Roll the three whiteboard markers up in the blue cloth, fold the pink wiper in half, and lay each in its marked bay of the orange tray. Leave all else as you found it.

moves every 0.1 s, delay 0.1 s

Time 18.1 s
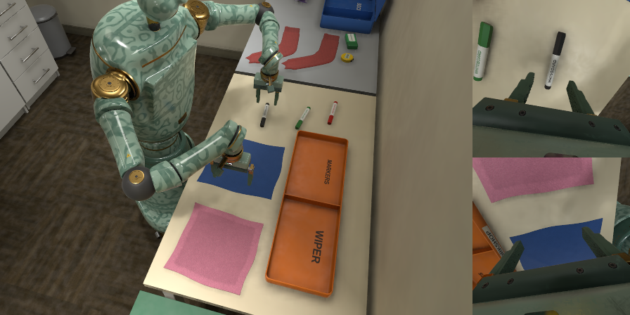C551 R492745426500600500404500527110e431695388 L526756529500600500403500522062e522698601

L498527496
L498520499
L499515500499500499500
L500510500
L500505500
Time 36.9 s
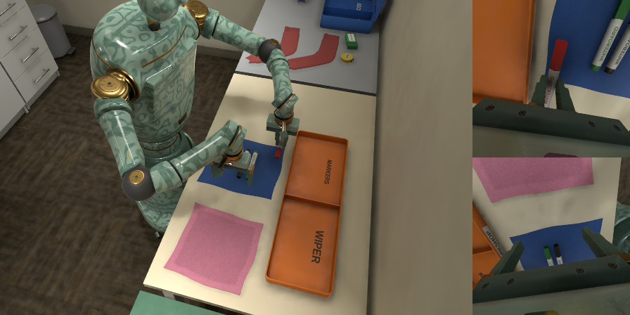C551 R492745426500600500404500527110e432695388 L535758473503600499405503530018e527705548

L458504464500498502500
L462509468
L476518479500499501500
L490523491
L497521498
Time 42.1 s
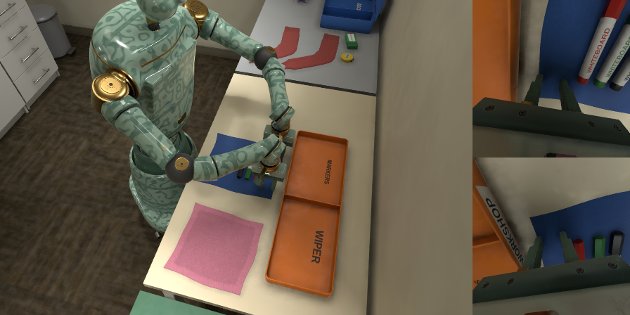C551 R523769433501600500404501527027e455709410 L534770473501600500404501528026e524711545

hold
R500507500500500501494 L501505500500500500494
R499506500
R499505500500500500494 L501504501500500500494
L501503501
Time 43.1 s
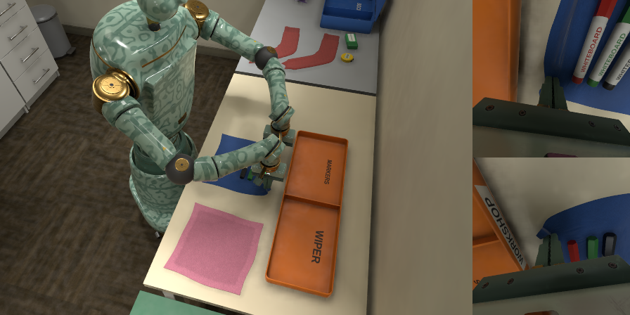C551 R523769433501600500404501527002e455709410 L534770473501600499404501527001e524711545

L500499501500500500504
R499498500 L500497501
R499495500499500500504 L500495501
R500493500 L500493500
R500492500 L500492500
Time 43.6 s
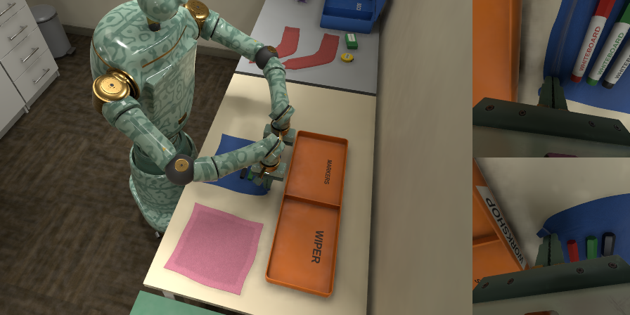C551 R523768433501600500404502527002e455708409 L535768473501600499404501528002e524710546

hold
R499498500 L500498501
R499499500
hold
R500499500500500500490 L499499500501500500490
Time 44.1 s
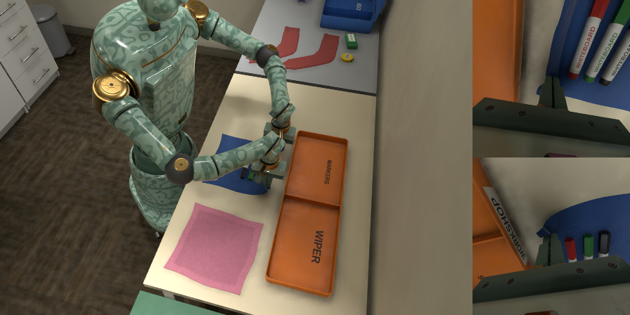C551 R523766433501600499404502527002e455707409 L535766473501600499404501528002e525709546

R498496500499500498500 L497495501500500498500
R494491502498500495500 L494491502498500494500
R487485504497500490500 L487486505497500490500
R480482506496500486500 L479483507496500486500e504497512
R473487508496500484500 L472486509496500484500e502499510
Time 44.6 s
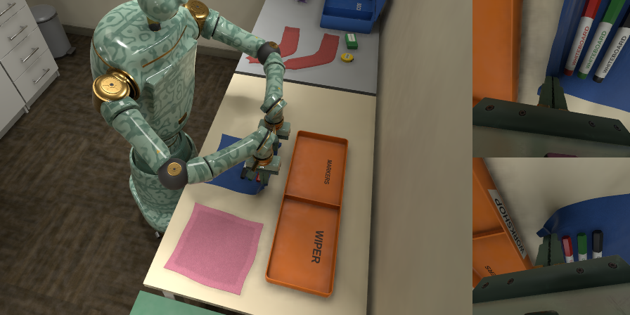C551 R519761434513599496405514527002e451707404 L531762474512599496405513527001e526708548

R469493509496500484500 L469492510496500484500
R469499509496500486500 L470500510496500486500
R470505509496500489500 L472505509497500488500
R473509508497500491500 L474509509498500491500
R477510507498500492500 L477510508498500492500
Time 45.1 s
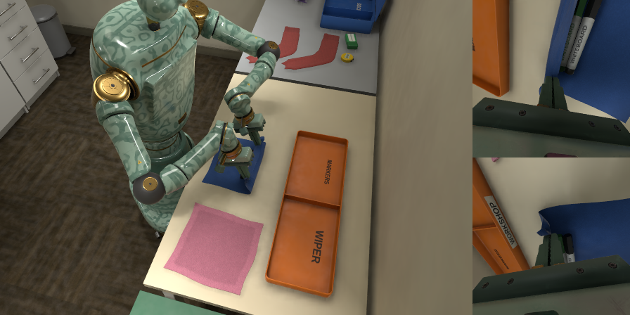C551 R503760439538592489412540525002e434710394 L515760479538592488412540525001e526708550

R483508505498500495500 L482509506499500494500
R489505503499500497500 L489506504500500497500
R495503501 L495502502
hold
hold
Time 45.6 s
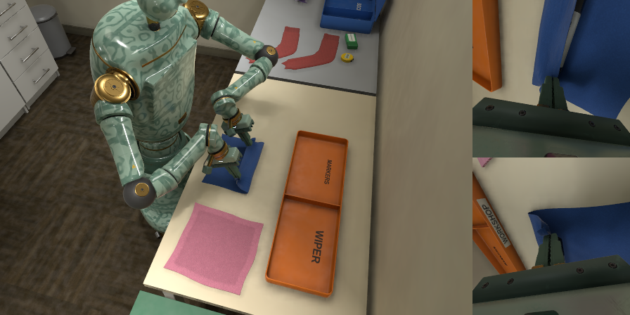C551 R497763441545588488415547524002e426714393 L508763481545588486415547524001e524711548

hold
hold
R500499500499500500530 L500500500500500499531
hold
hold
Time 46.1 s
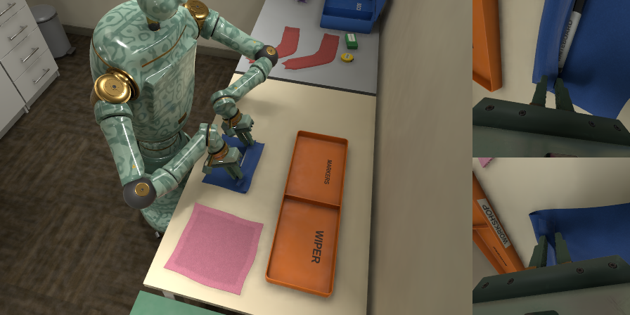C551 R497763441545588487415547524030e426714393 L508763481545588487415547525030e524711548

hold
R498500501 L499499501
R493500502501500501500 L494500502501500502500
R487500504501500504500 L487500504501500505500
R478496506502500509500 L478496507502500509500
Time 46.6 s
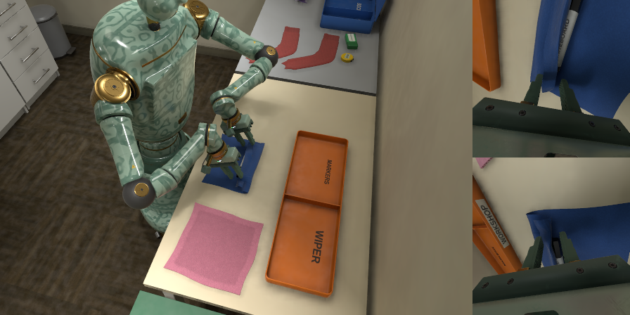C551 R495763441544589488414545524032e426714392 L506764481543589487414545525032e524711547

R471491509504500513500 L471491510504499513500
R467488510505500516500 L467488510505500516500
R466488510505500518500 L466488510506500518500
R467492510505500519500 L467492510506500518500e500500498
R469497509505500518500 L468498510506500517500
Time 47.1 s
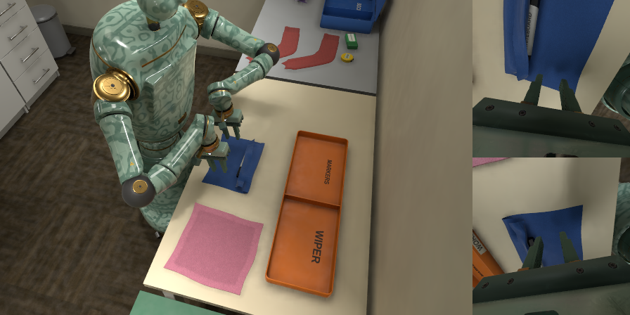C551 R479758446518598495406519527032e427708390 L490759486518598494406519527032e525707546

R476500507504500514500 L475501508504500514500
R484501505503500509500 L484500504502500509500
R491501503502500505500 L492501503
L497500501501500501500
hold
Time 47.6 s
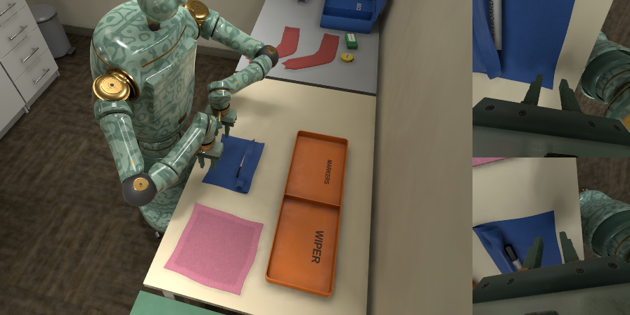C551 R469759448500600500404500527032e429705389 L481759489500600499404501528032e524710546

L500500500
R500499501
hold
L500500501
L500501501
hold
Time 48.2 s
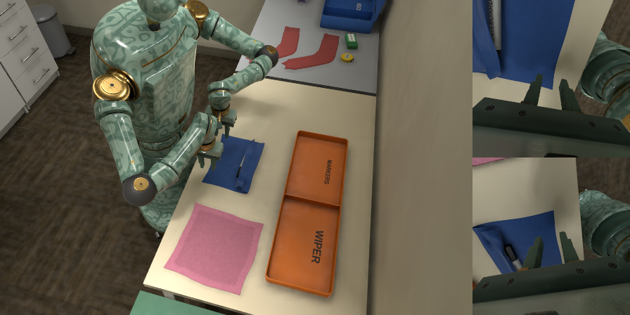C551 R469759449500600500404500527032e429705389 L481759489500600500404500528032e525710546

hold
hold
R504508500 L504508500
R507517501499500499500 L508517500
R507522502e498519507 L509522500
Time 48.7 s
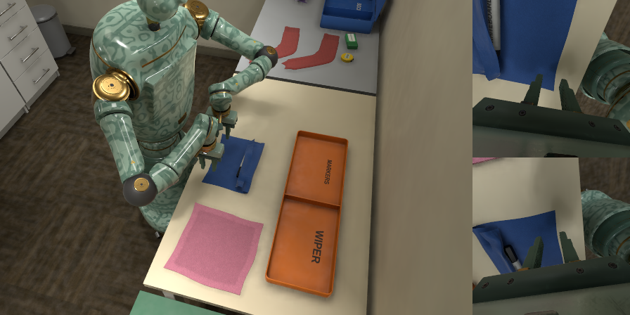C551 R470761449500600500404500527032e429706390 L482762489500600500404500528032e524711547

R505523501 L506522500499500499500
R502518500 L502517500e493516507
R500511501 L500511500
R499505500 L500507500
hold
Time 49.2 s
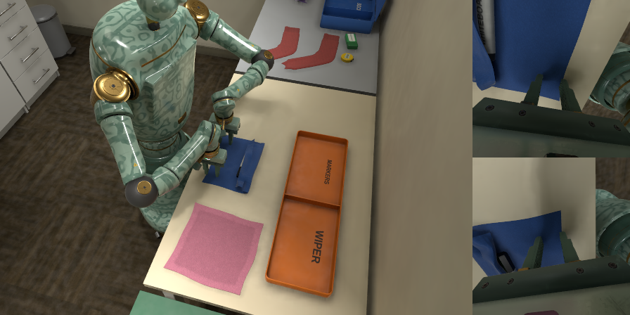C551 R472769449501600499404501527032e428713393 L484770489501600499404501528032e521718551

hold
R499506500500500500494 L500507500500500500494
L500508500
R499506500500501500494 L500507500
L501507500500499500494
R500505499500500500494 L501506500
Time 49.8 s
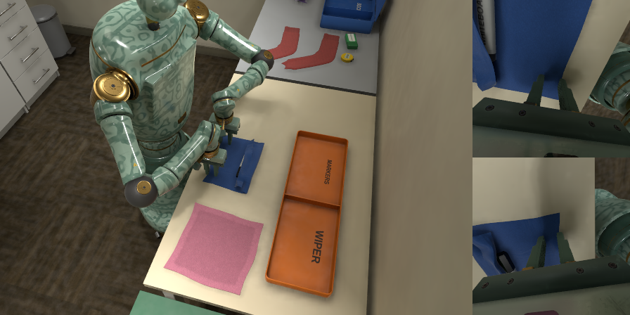C551 R472769449501600500404501527022e428713393 L484770489501600499404501528027e521718551

R500504499 L501506500500500499494
R500504499500500500494 L501505501
R500503499 L501504501500500500494
R500502499499500500496
L501503500500500500496
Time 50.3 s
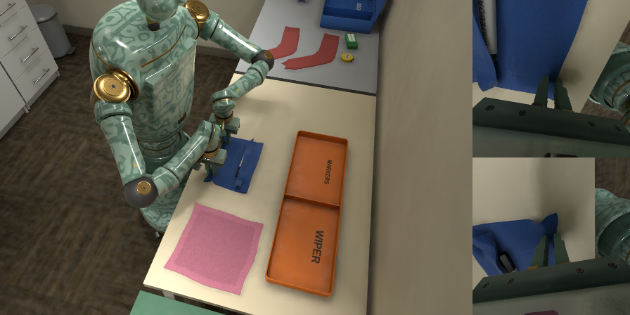C551 R472769449501600500404501527012e428713393 L484770489501600499404501528012e521718551

R500501499500500500497
L501502500500500499497
R499500499500500500497 L501501501
R499499499
R499498499 L500499501
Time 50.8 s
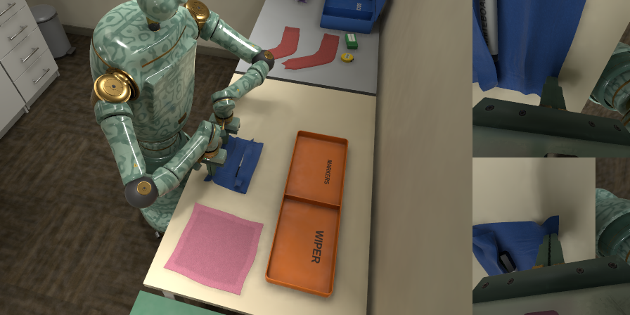C551 R472769449501600500404501527001e428713392 L484770489501600499404502528000e521718550

R499496500499501500504 L500496501
R500493500 L500493501
R500492501 L500492500
R500495500
L499498500
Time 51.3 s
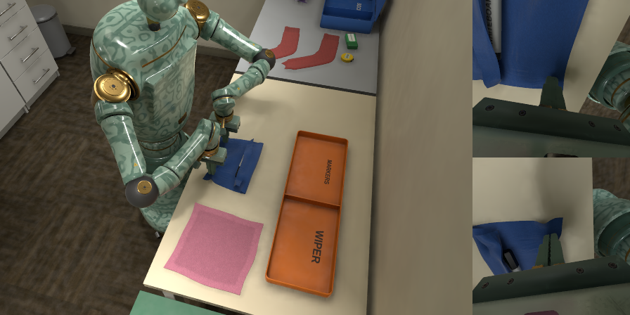C551 R472767449501600499404502528002e429711392 L484767489502600499404502528000e522716550

hold
hold
L500489500500500500535
L500480500
L500484500
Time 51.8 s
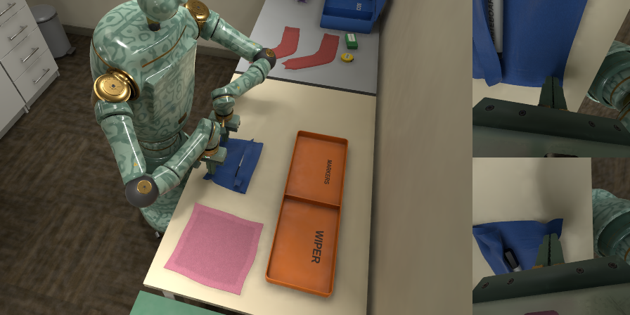C551 R472766449501600499404501528002e429711392 L484765489501600499404502528016e523714549

hold
hold
hold
hold
hold
L498507495
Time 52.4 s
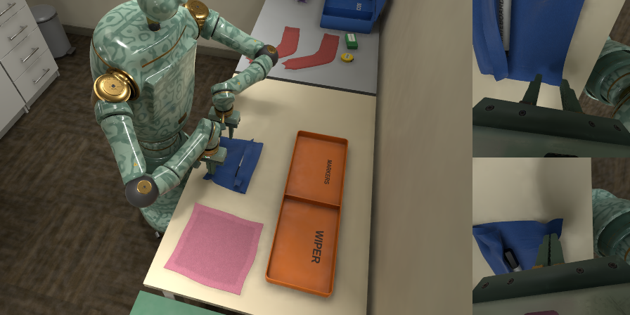C551 R472766449501600499404501528002e429711392 L484761489502600499404502528035e525711548

L496514491
L496518492
L497519495500500500500
L498516498
L499510499e494511503
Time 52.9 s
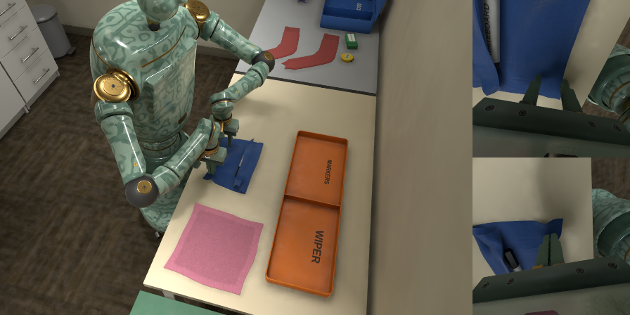C551 R472766449501600499404501528002e429711392 L483769485501600500404501528035e521716546

L500506500
hold
hold
L500507500500500500494
hold
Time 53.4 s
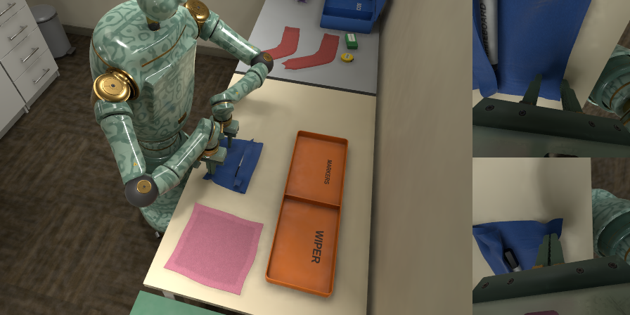C551 R472766449501600499404501528002e429711392 L483770485501600500404501528033e520718547

L500507501500500500494
L500506501
L500506501500500500494
L500505501
L500504501500500500494
